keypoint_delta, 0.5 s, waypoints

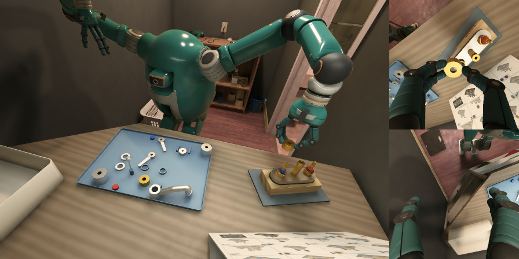R -432 235 837, 0 100 -1, 83 -1 -55, 126, tips 0 -75 146, 12 74 147, -12 74 147. L 332 359 408, 0 100 0, 67 0 -74, 27, tips 0 23 145, 12 -21 147, -12 -22 146. Base. Camera 545, 4 63 78, 100 -7 0

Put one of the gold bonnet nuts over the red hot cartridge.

R500500500 L594504472494501516507501487t500491497i500508498m500508498
